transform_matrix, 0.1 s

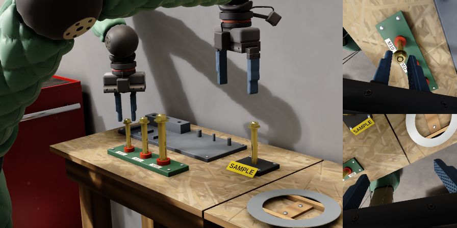R 619 -418 250, 0 0 -100, 0 -100 0, 110. L 515 -16 102, 0 0 -100, 89 -46 0, 26. Camera -20 -1440 506, 41 87 -26, 90 -44 -5
right matrix: 1.000 0.001 -0.002 0.619 0.001 -1.000 0.002 -0.418 -0.002 -0.002 -1.000 0.250; gripper: 0.110
left matrix: 0.456 0.890 -0.001 0.515 0.890 -0.456 0.004 -0.016 0.003 -0.003 -1.000 0.102; gripper: 0.026

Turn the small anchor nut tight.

right matrix: 1.000 0.001 -0.003 0.620 0.001 -1.000 0.002 -0.417 -0.003 -0.002 -1.000 0.249
left matrix: 0.456 0.890 0.004 0.516 0.890 -0.456 -0.002 -0.015 0.000 0.004 -1.000 0.102; gripper: 0.000
